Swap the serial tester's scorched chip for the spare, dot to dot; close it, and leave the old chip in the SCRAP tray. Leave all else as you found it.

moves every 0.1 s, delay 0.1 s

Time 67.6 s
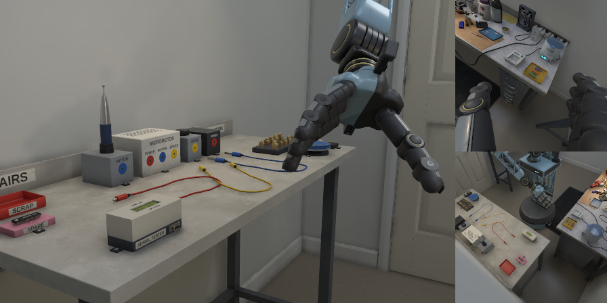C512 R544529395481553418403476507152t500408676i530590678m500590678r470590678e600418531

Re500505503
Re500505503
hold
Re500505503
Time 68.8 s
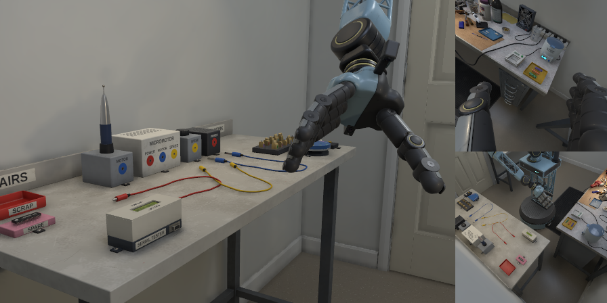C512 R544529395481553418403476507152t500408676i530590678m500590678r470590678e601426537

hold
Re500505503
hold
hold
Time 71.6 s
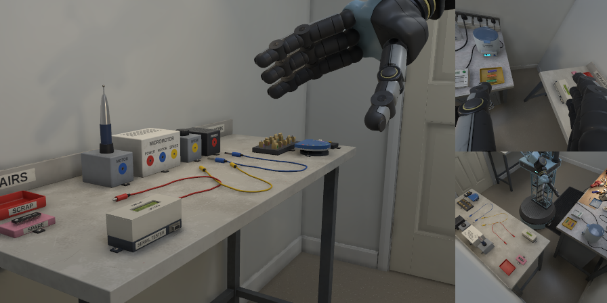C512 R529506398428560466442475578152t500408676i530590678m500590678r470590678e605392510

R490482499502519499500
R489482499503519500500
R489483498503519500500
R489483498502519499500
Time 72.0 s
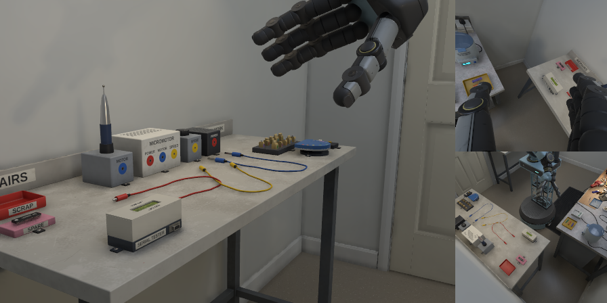C512 R525498399422561488465474590152t500408676i530590678m500590678r470590678e607381492

R489483499502519499500
R490484500502517499500e495495476
R492487499502514499500e492499482
R494491500502511499500e492502488
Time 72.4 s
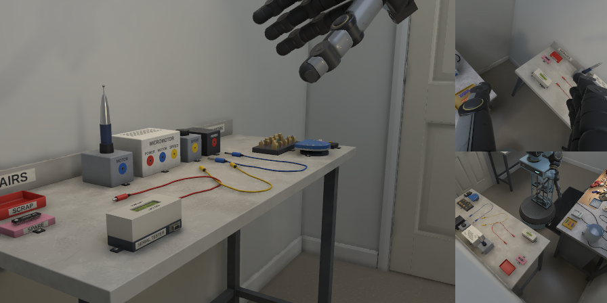C512 R521491400422563508488472595152t500408676i530590678m500590678r470590678e607375478

R496495499502507500500e494502492
hold
R500499499500501500500
hold
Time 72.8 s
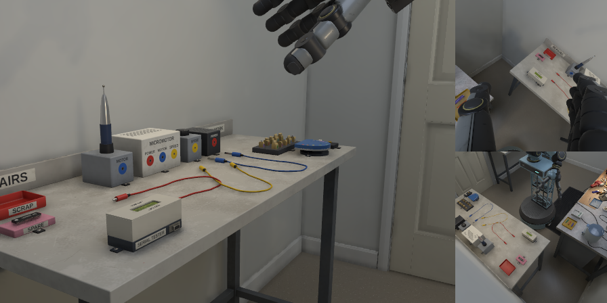C512 R519489400424563516496470595152t500408676i530590678m500590678r470590678e606375473

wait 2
R501501499
hold
R502502498
hold
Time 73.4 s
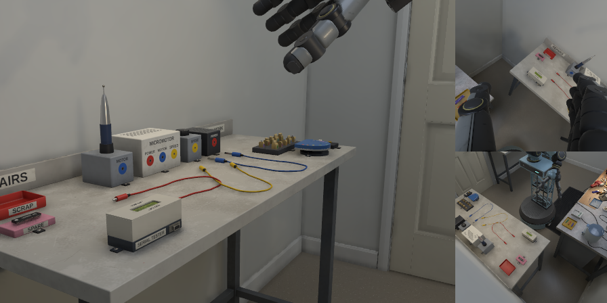C512 R519489400424563516496471596152t500408676i530590678m500590678r470590678e606375473

R501501499
hold
hold
B501500500
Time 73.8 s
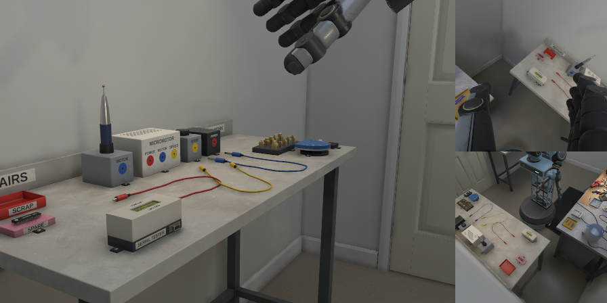C512 R519489400424563516496471596152t500408676i530590678m500590678r470590678e606375473

B507500500
B519500500
B534500500
R498502500500500500500 B547500500
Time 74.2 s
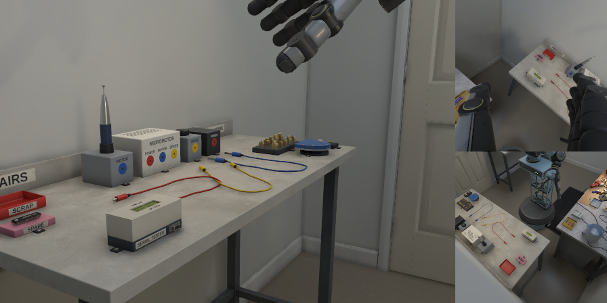C512 R516489402424563516496471596152t500408676i530590678m500590678r470590678e603375475

B556500500
B562500500
B565500500
R501501500 B564500500
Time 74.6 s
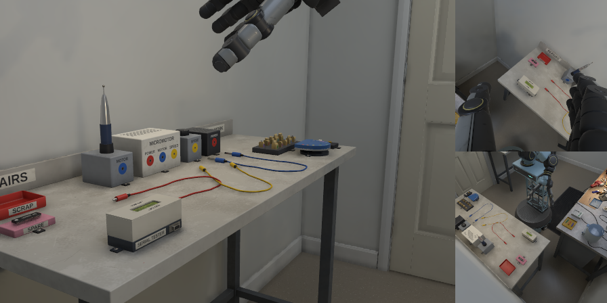C512 R496489416424563516496471596152t500408676i530590678m500590678r470590678e585375488

B559500499
B551500499
B540500500
B527500500
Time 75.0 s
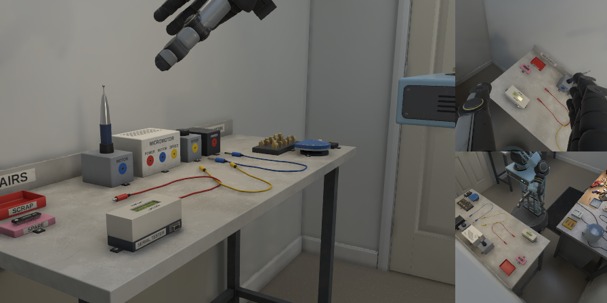C512 R477489430424563516496471596152t500408676i530590678m500590678r470590678e566375502

B513500500
hold
hold
hold
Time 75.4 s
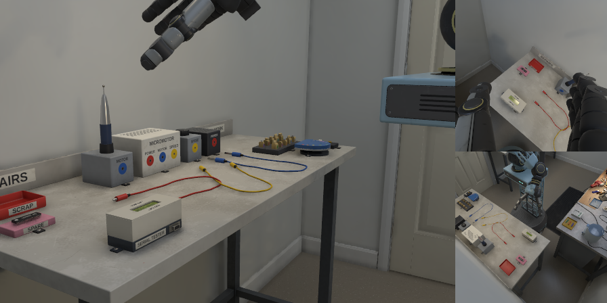C512 R473489433424563516496471596152t500408676i530590678m500590678r470590678e560375506

hold
hold
hold
Ri500502499r500502499
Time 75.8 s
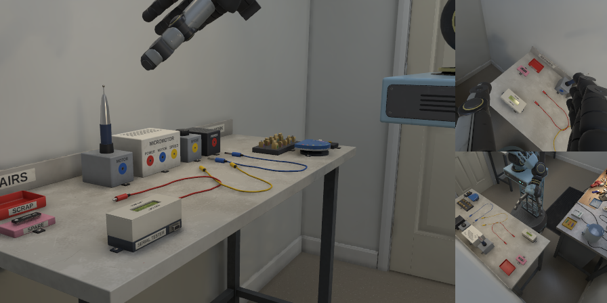C512 R473489433424563516496471596152t500408676i530590678m500590678r470590678e560375506

Ri500510495r500510495
Ri500520490r500520490
Ri500523487r500523487
Ri500524484r500524484
hold
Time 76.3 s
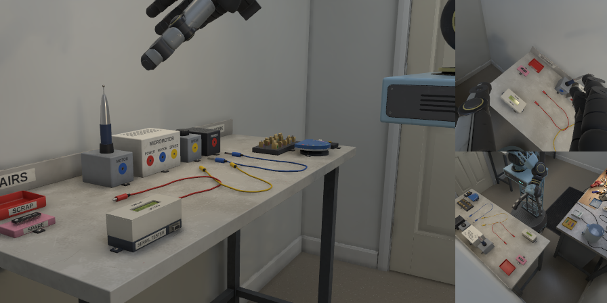C512 R473489433424563516496471596152t500407676i530608669m500590678r470608669e560375506

Ri500510492r500510492
hold
hold
R499504499499501499500t500503500m500497500
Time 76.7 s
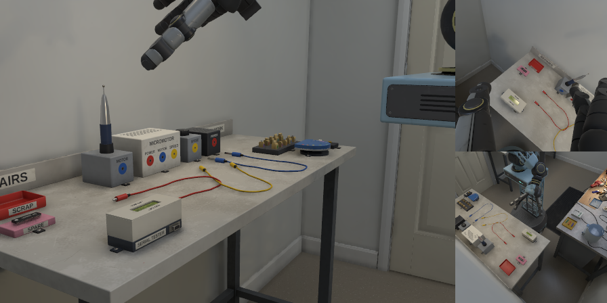C512 R473489433424563516496471596152t500407676i530625657m500590678r470625657e560375506

R497509499498503498500t500505500m500495500
R495518499495507497500
R495525498494510496500t500504500m500496500
R495532497492512495500t500509503i500498502m500485504r500498502
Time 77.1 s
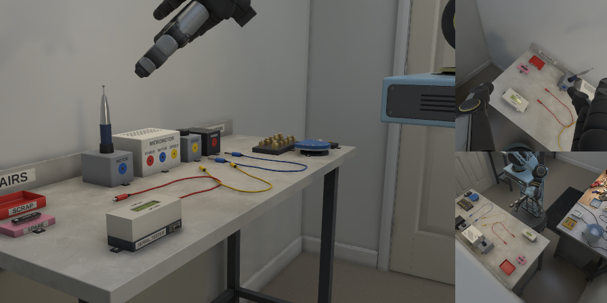C512 R472493433426565518500474597150t500412676i530625657m500585678r470625657e556378506

R495536498492514495500t500500499i500499500m500500499r500499500
R496541499491515494500t500503501m500495501e463533501
R496542498492516495500t500513503i500498502m500480503r500498502e463535501
R496544498492516495500t500499499i500503497m500504499r500503497e463537499
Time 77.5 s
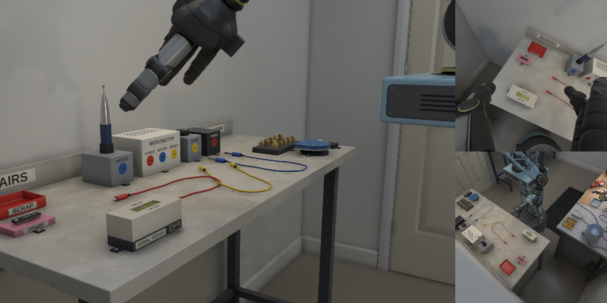C512 R470507432435573523518485597141t500416677i530621660m500580679r470621660e542388505

R496546498493516495500i500504497r500504497e465538497
R496549498494516495500i500505496r500505496e466540495
R497552499495515496500e468541494
R498547499496512497500e473537495
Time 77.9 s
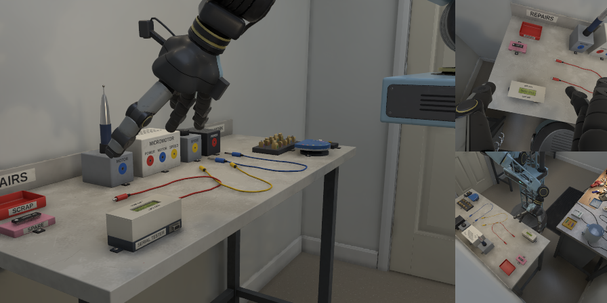C512 R468529432449581530542493591144t500415676i530623658m500582679r470623658e528403502

R499540499497508498500e479532497
R500529499498504499500i500502498r500502498e486523499
R502520499499502500500e491516501
R502509500
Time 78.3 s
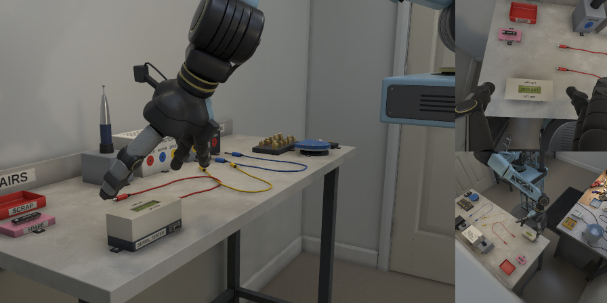C512 R467544432454583532551495586145t500415676i530623659m500583678r470623659e519416499

R501503500
hold
Rr500503497
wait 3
R501504500
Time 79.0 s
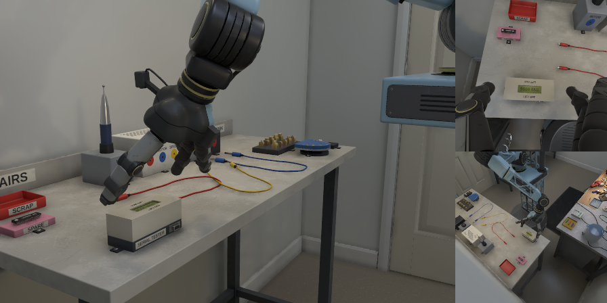C512 R467545432454583532551496586146t500414676i530623659m500583678r470622659e518417499

R500509500
R499517501
R498522502
R499523502
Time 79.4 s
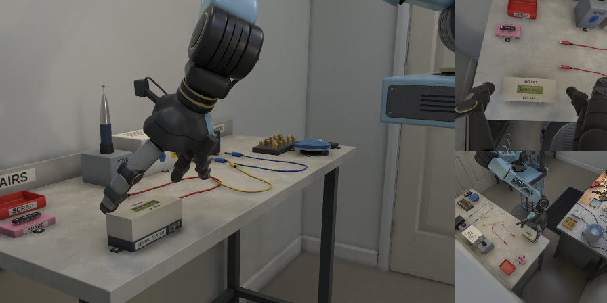C512 R467550433454583532552496586146t500414676i530623659m500583678r470622659e517420499

R500520500
R501516500
R501512500
Ri500503497
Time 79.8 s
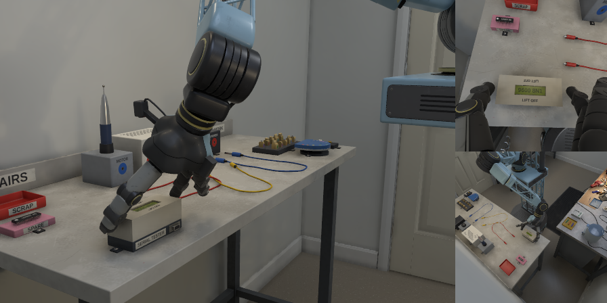C512 R466557433454583532552496586146t500414676i530623659m500583678r470622659e514425498

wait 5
Rt500504500i500502498m500498500r500502498
Rt500505500m500496500
Rt500505500
Rt500503500m500496500r500503497
Rt500502500m500496500
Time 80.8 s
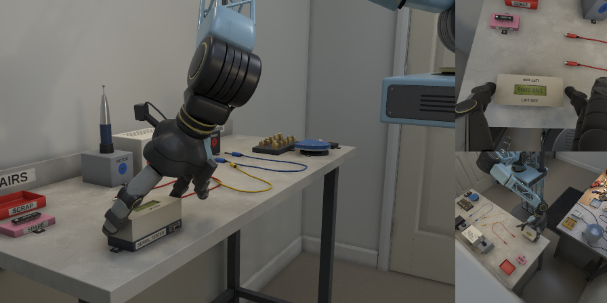C512 R466558433454583532551496586136t500420676i530621660m500579679r470621660e513426497

R501501499501500500500t500502500
Rt500503500m500497500
Rt500503500m500497500
Rt500503500m500497500
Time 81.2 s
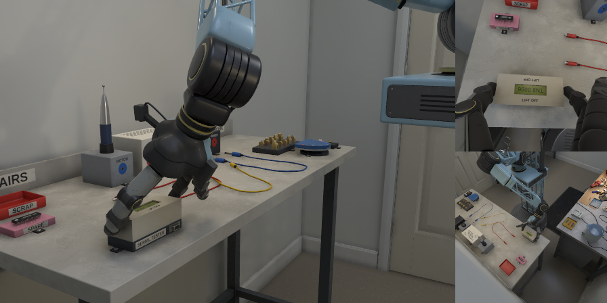C512 R466558433454583532551495586129t500422676i530621660m500575679r470621660e513426497

Rt500498500m500497500
Rm500497500
Rm500496500
Rt500506501m500493501
Rt500521502i500500499m500473501r500500499
Rt500534502i500496503m500453498r500497503
Rt500537501i500493505m500446495r500494505
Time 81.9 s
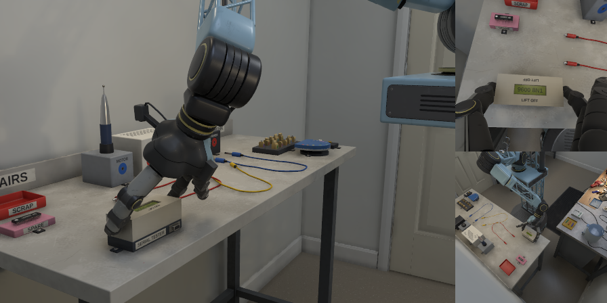C512 R466558433454583532551495586123t500424676i530621661m500570679r470620661e513426497

R501498500t500537500i500494504m500445494r500494505
R501494500i500496502r500493505
R501488500m500445493r500494504
R501479500i500502499r500496503
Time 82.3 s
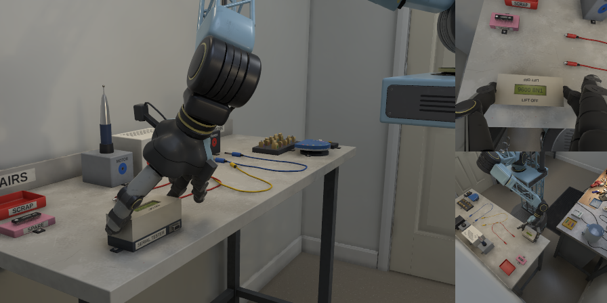C512 R466558433454583532551495586121t500425677i530607671m500569679r470612667e513426497

R504474504m500445494r500495503e510484513
R507467510e515478520
R515468523i500502499r500498501e521472527
R524477536r500497501
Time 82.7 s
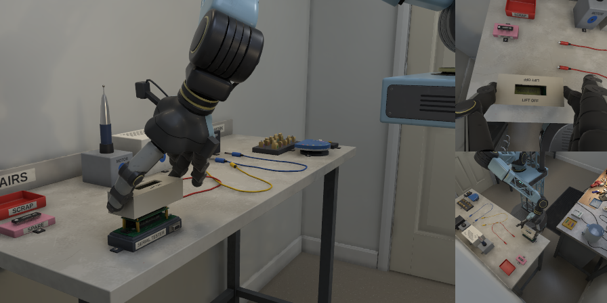C512 R467548435454583532551495586121t500426676i530607671m500570679r470606671e518418501

R529490545r500496502
R531499549
R531507548r500495503e520490537
R531515546e514499536
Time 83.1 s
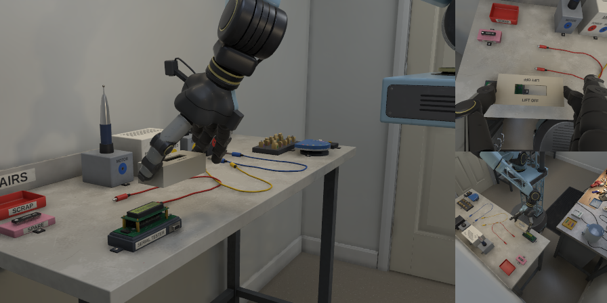C512 R478541452453582532551496586121t500426676i530608670m500570679r470602673e528407513

R526525541
R521535532
R514539519
R507536508
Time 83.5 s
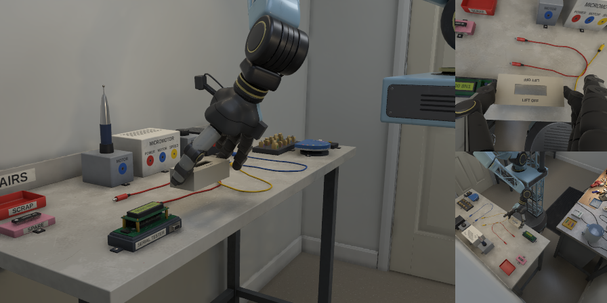C512 R488548467453583532551496586121t500426676i530608670m500570679r470598675e531409524

R502526501
R501517499e490519505
R500509499
hold
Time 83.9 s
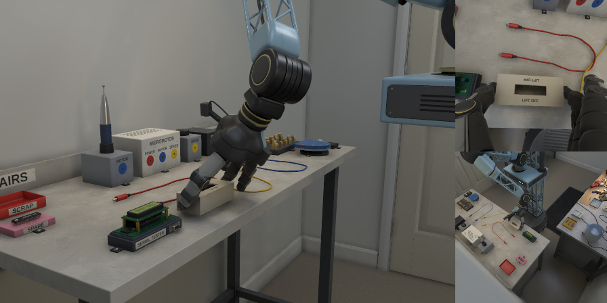C512 R490561471454583532551495586121t500425676i530608670m500570679r470598675e525419525

R501501499
hold
hold
Rt500518502m500471501
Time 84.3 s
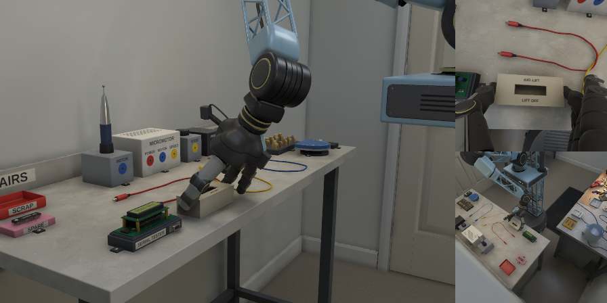C512 R490563471454583532551495586121t500425676i530608670m500570679r470598675e524420526

Rt500499500m500500501
Rm500501500
hold
Rt500500501m500499500
Rt500499500m500500501
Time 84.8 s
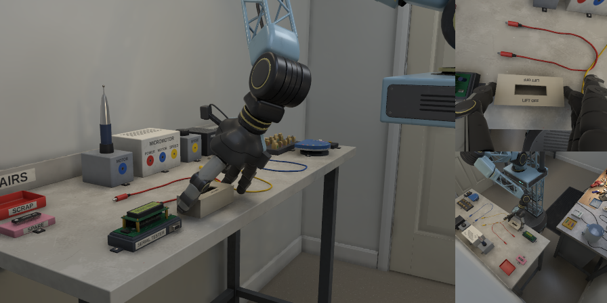C512 R490563471454583532551495586126t500423676i530608670m500572679r470598675e524420526

Rt500496500i500501499m500504500r500502499
Rt500490500i500509494m500511500r500514492
Rt500490500i500510493m500511499r500515491
Rt500494500i500511492r500513492
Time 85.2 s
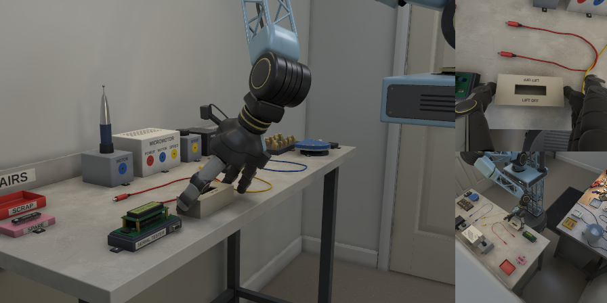C512 R490563471454583532551495586135t500419676i530610669m500577679r470602674e524420526

Rt500499500i500509492r500506495
Ri500507494r500511491
Rr500511491
hold
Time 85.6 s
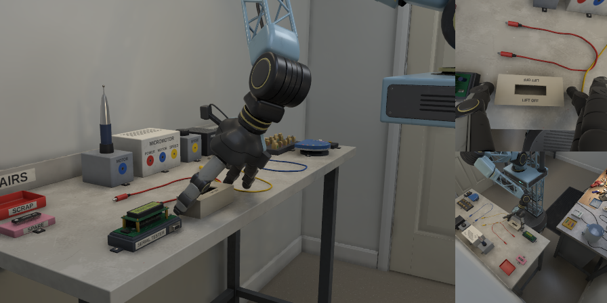C512 R490563471454583532551495586148t500413676i530620662m500584678r470616664e524420526

Ri500503497
hold
Rr500501499
R501497500t500503500m500497500
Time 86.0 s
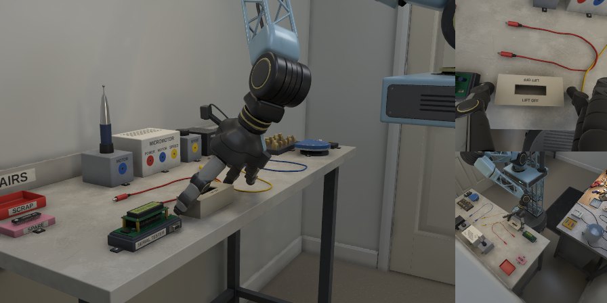C512 R490563471454583532551495586147t500414676i530623659m500584678r470624658e524420526

R500491500t500506500m500493500
R500481499499501500500t500509500m500490500
R499470497498502500500t500510500m500490500
R497466493495505501500t500508500m500490500
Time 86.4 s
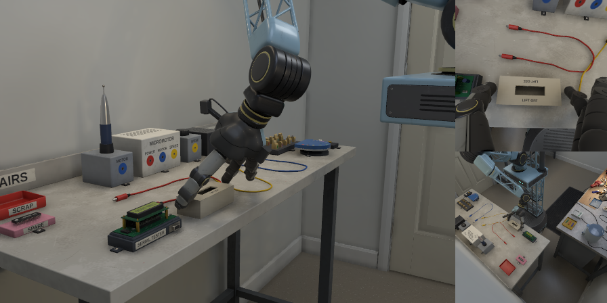C512 R490559471454583532552495585134t500419676i530621660m500577678r470623658e527416526

R494471489491510501500t500506500m500490500
R491480486489514501500t500506499m500489500e512493513
R489486485488516501500t500506499m500489500e506501513
R490490484488516501500t500507499m500489500e502505511
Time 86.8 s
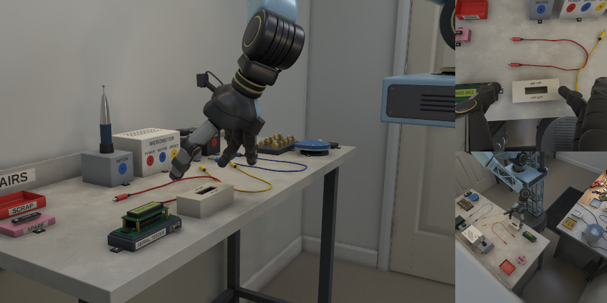C512 R488547467457585529562505578113t500428677i530621660m500565678r470623658e534407528

R490492485489515500500t500508500m500488500
R491494485489515500500t500509500m500488499
R491495485489516500500t500509500m500488494
R490496484489516499500t500509500m500489489
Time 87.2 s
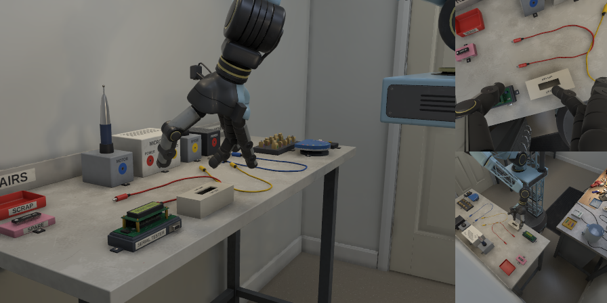C512 R483543461462590524578517560091t500436676i530621660m500550678r470623658e535408531

R490498484490516499500t500509500m500490486
R490499484490516498500t500509500m500496493
R491499485490516498500t500509497m500496492
R490499486491516498500t500510492m500497495e493516507
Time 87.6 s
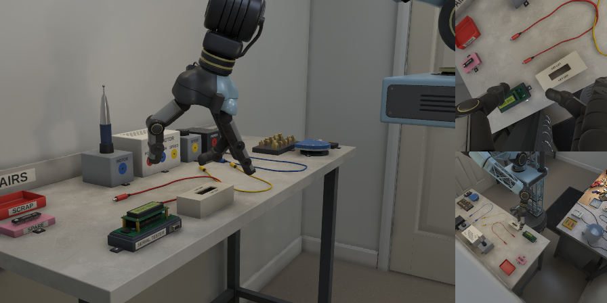C512 R479542454469593518590523537067t500446676i530621660m500537665r470623658e533411531

R491500485491517497500t500511487
R490501484491517497500t500511484m500499499
R490501485492517497500t500509493i500503497m500496499r500501499
R491502485493517496500t500508502i500500499m500486496r500498501
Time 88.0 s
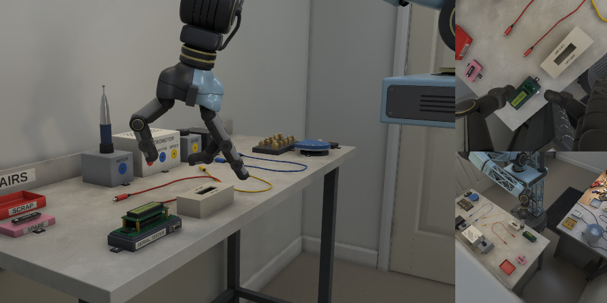C512 R475541448477596513597522511050t500460664i530621660m500534660r470623658e530417532

R491504485493517495500t500496503i500503497m500501500r500502498
R490505485493517495500t500499496r500503497
R490505485494517495500i500503497r500503497
R490506485495517495500i500503497m500503501r500505496
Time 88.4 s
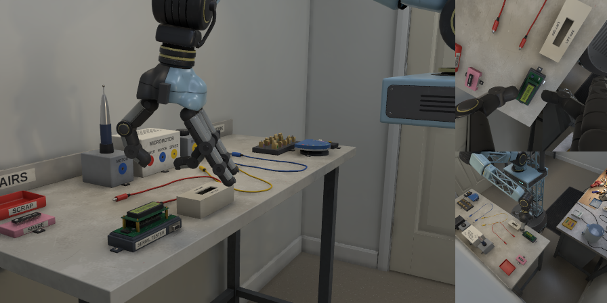C512 R471543442486599507598515484043t500464662i530619662m500530659r470621661e526422530

R490509485495517494500t500500499r500503497
R491512485495517494500i500503497e486525497
R492514487496515495500i500503497r500505496
R495515490497511496500r500505496
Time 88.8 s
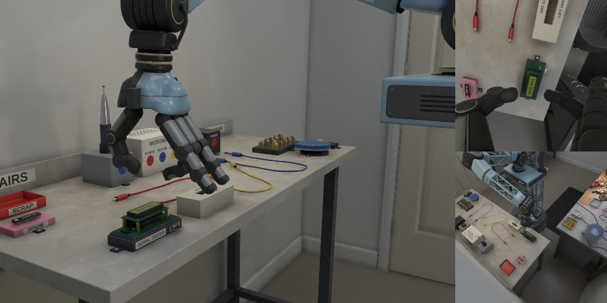C512 R467546436496600502591505460046t500464658i530617663m500534660r470620661e521429527

R497515493498507498500i500505496
R499511497499504499500i500506495
R500506499
Ri500505496
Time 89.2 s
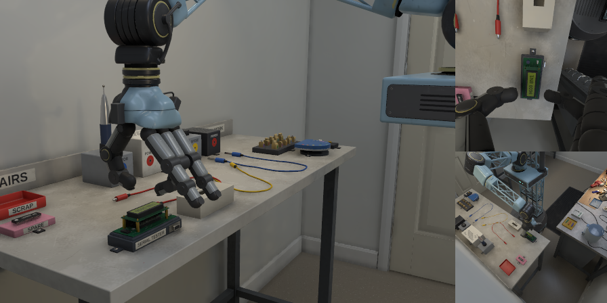C512 R465551433500600500586500449046t500464658i530618663m500534660r470624657e517435525

Ri500505496
Ri500505496
Ri500503497
hold
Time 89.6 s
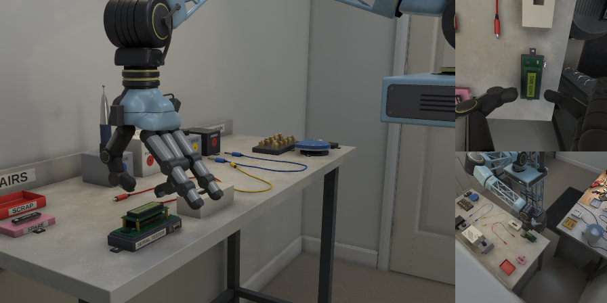C512 R465552433500600500586500449046t500464658i530623659m500534660r470625657e517435525

hold
R502507500
R502513500
R502517500
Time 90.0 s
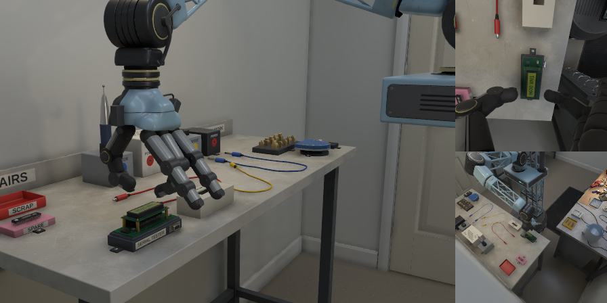C512 R465552433500600500586500449046t500464658i530624657m500534660r470625657e517435525

R501516500
R502515499
R501512499
R501508499
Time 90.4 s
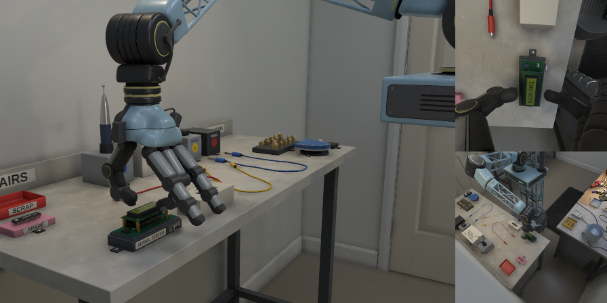C512 R465558434500600500586500449046t500464658i530624657m500534660r470625657e515438525

hold
hold
R501500500
hold
hold
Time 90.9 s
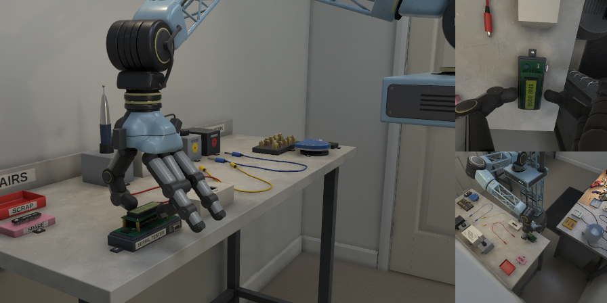C512 R465561433500600500586500449046t500464658i530624657m500534660r470625657e515439524

R501500500
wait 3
Rt500502500m500497500
Rt500504500m500495500
Rm500495500
Rt500504500m500495500
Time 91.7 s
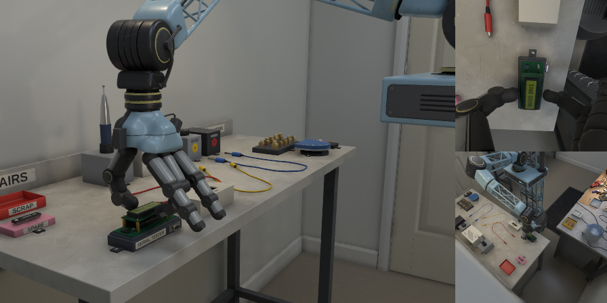C512 R465561434500600500586500449041t500466658i530624657m500530660r470625657e515439525

Rt500505500m500495500
Rt500505500m500495500
Rm500495500
Rt500503500m500495500
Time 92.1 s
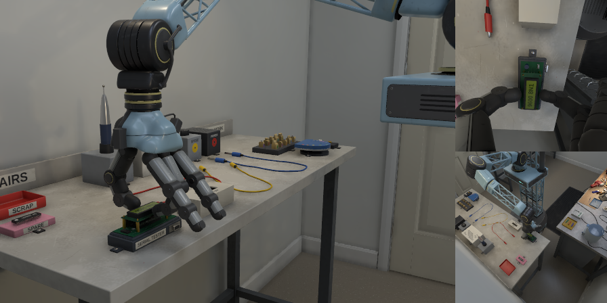C512 R465561434500600500586500449030t500471658i530624657m500524660r470625657e515439525

Rt500503500m500500501
Rt500504500m500501500
Rt500501499m500496498r500499501
Rt500501498i500496504m500493497r500497503
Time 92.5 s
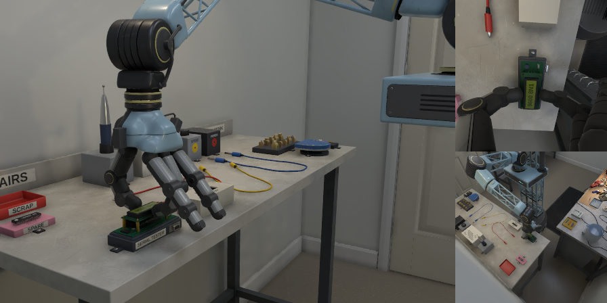C512 R465561434500600500586500449028t500474658i530624657m500524660r470625657e515439525

Ri500493506r500496504
Rt500502499r500496504
Ri500497502
Ri500497502r500498502
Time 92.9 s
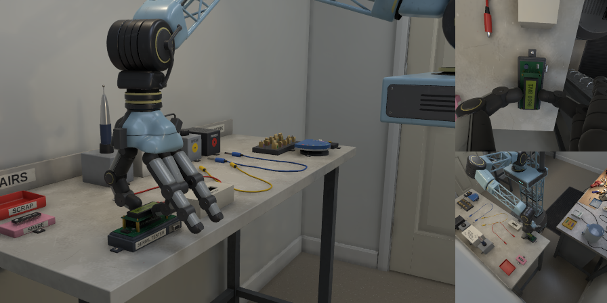C512 R465561433500600500586500449027t500473658i530618663m500523660r470620661e515439525

Ri500496503
R500500500
R500499500
R500498500
hold
R500496500
R500494500
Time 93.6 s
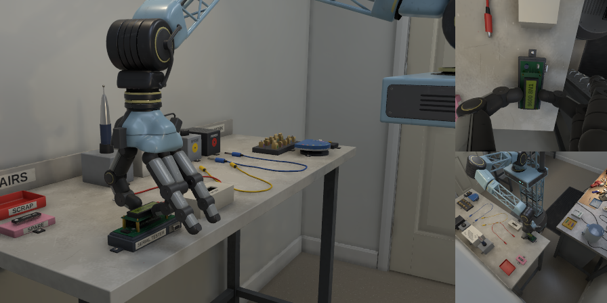C512 R465561433500600500586500449027t500473658i530614666m500523660r470618663e515439525

R500492500
R501490500t500503498m500493497
R501490500
R501490499
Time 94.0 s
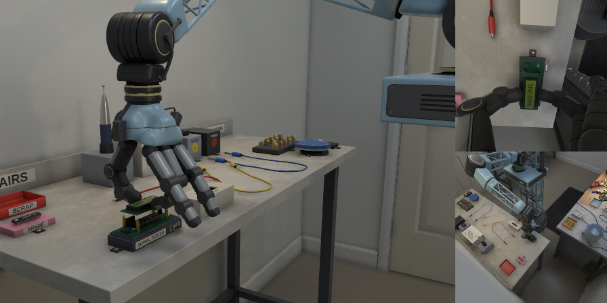C512 R465558434500600500586500449026t500473658i530614666m500522660r470618663e516438525

R495485504
R485481513e505499511
R474483524e505504515
R465491532501501500500e503510515
